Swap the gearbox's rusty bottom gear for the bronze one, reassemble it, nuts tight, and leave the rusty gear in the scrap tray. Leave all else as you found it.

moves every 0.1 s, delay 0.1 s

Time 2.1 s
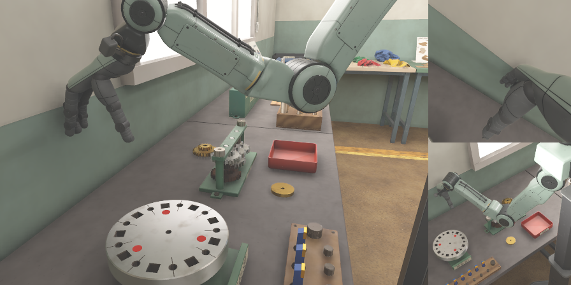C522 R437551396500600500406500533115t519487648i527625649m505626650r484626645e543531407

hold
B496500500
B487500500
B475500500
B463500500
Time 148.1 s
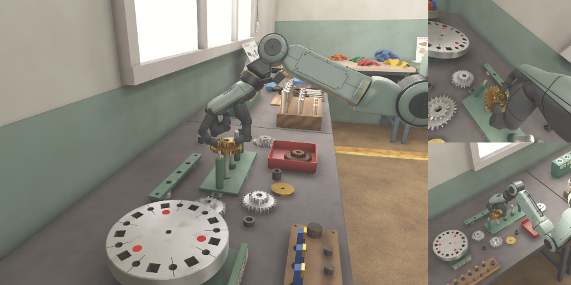C522 R503574430502599490400502492022t522528629i523583630m508554575r486552567e609541414

R500514500
R501514500i503482493
R501514500
R500515500
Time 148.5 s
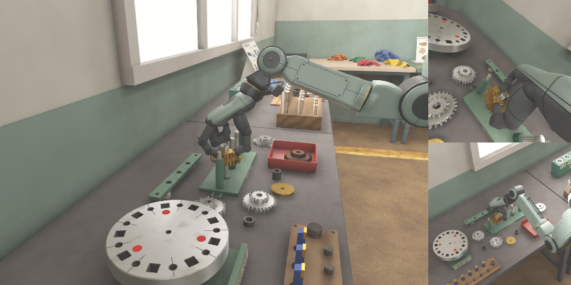C522 R503582430503599490400502492022t522528629i523583630m508554575r486552567e611541413

R500514500
R501513500
R501512500
R500510500
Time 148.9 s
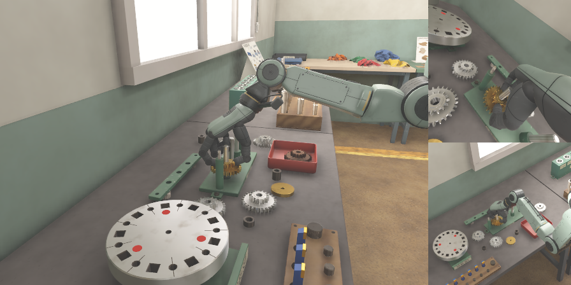C522 R503589430503599490400502492022t522528629i523584630m508554575r486552567e612542413

R500508500
R500503500
hold
hold
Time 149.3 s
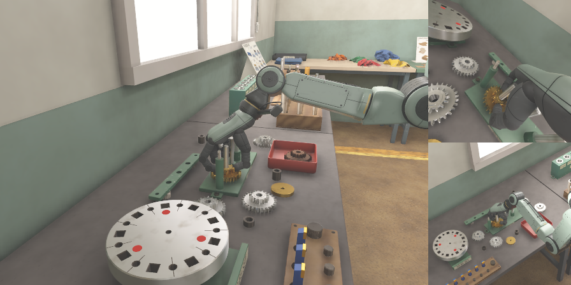C522 R503592430502599490400502492022t522528629i523583630m508554575r486552567e612542413

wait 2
R501501500t501511496i502490497
R501502500t500501500i500499500
Rt500499500i500501500
hold
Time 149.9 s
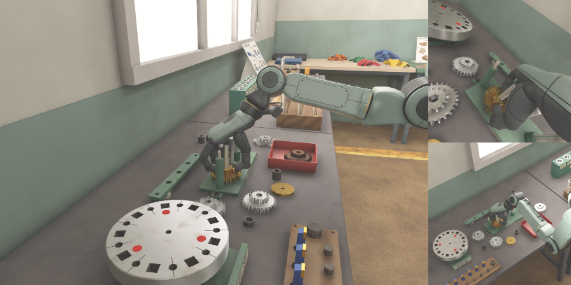C522 R503593430502599490400501493023t522527630i523585631m508554575r486552567e612542413

R500501500t500499500
R500500500t500499500i500500499
R500497500t499495501i499504500m500500501r500500501
R500491500t499494501i499506501m500499506r500498505
R500479500i499506501m500498509r500499506
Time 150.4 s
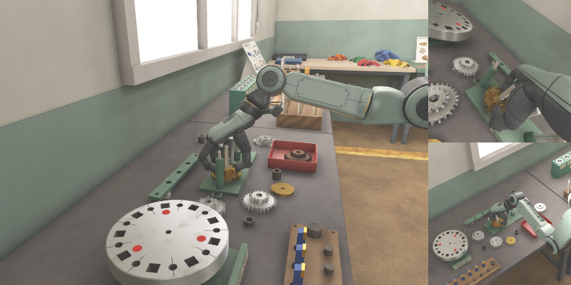C522 R503592430502599490400502492029t522524630i522588631m508554576r486552568e612542413

R501468500500500501500t500499499i500502500m500498509r500499506
R500459500t500501499m500500507r500499506
R500455499500500501500m500501505r500499505
R498457493500501501500i500499500r500498505
